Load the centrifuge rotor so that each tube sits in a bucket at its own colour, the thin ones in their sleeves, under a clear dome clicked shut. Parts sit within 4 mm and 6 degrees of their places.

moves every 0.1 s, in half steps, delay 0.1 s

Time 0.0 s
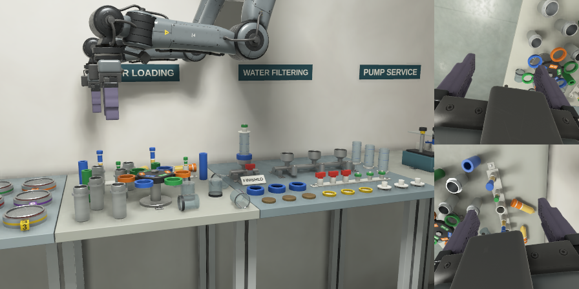C510 R391534607500600500470500595094e476478641 L436527489500600500470500595094e519480524

hold
B501503504
B504512515
B508524529
B512536543
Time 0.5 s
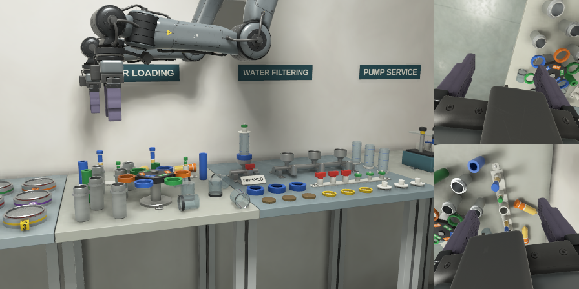C510 R391534596500600500466500594094e474478632 L441527480500600500466500594094e522480518

B515545555
B516552563
B517556568
B517558570
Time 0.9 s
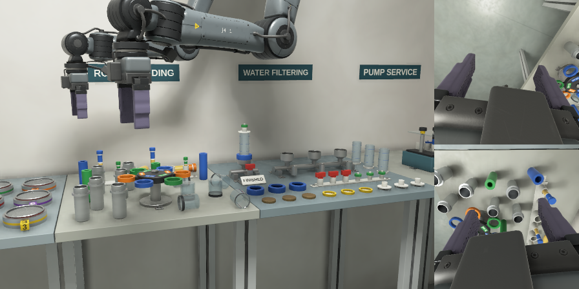C510 R395534545500600500449500586094e469478597 L465527440500600500449500586094e538480494

B517557569
B516552564
B514546557
B512538546
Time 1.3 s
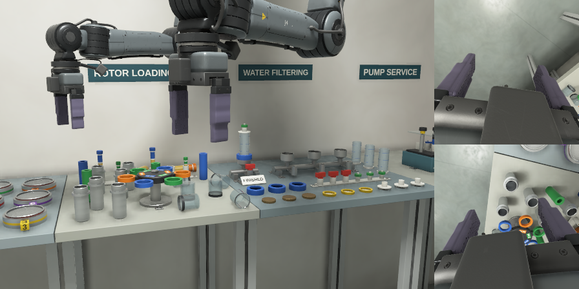C510 R409534493500600500432500574094e471478559 L499526405500600500432500574094e560480472

B509528534
B506516520
hold
hold
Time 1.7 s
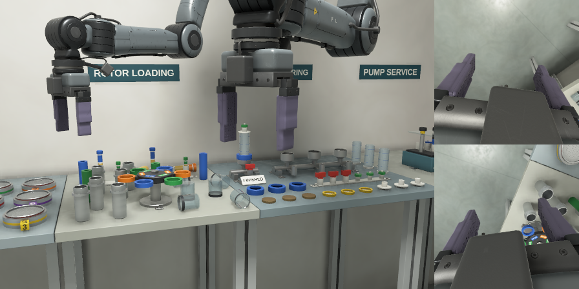C510 R417534475500600500427500569094e474478546 L513526394500600500427500569094e568480465

hold
hold
hold
hold
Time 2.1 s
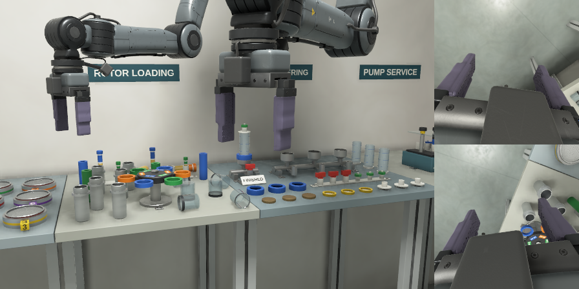C510 R417534477500600500428500569094e474478547 L512527395500600500428500569094e568480466

R496514516500500500462
R491530533
R486546551
R482558562500498500500
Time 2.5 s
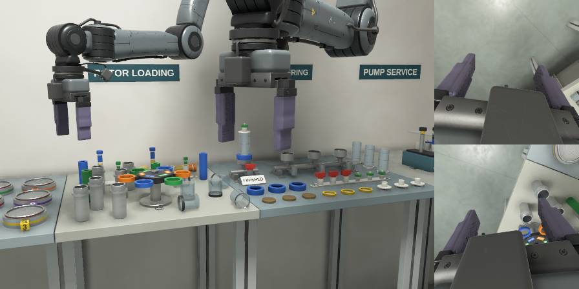C510 R415540483500600500428500569090e475479550 L512527395500600500428500569094e568480465

R479564569
R481568570
R481570568
R480572565500498500500
